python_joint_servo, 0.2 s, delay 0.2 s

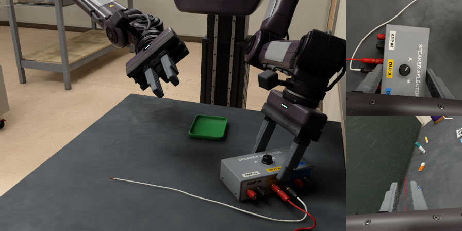R joints 76 27 -100 89 14 -32 -58, 686 63 1018, 85 50 -16, 29 -71 -65, 22. L joints 31 -11 27 83 -18 -101 -53, 611 240 864, 22 -27 -94, -77 -63 0, 75. Torso joints 716. Camera 1235 273 1229, -86 -30 -41, -34 94 0
right.servo_j([1.319, 0.475, -1.752, 1.556, 0.250, -0.559, -1.019])
right.gripper.move(0.022)
left.servo_j([0.541, -0.199, 0.465, 1.448, -0.318, -1.762, -0.925])
left.gripper.move(0.075)
torso.move(0.716)

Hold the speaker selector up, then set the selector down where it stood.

left.servo_j([0.539, -0.200, 0.465, 1.448, -0.318, -1.761, -0.925])
left.gripper.move(0.100)
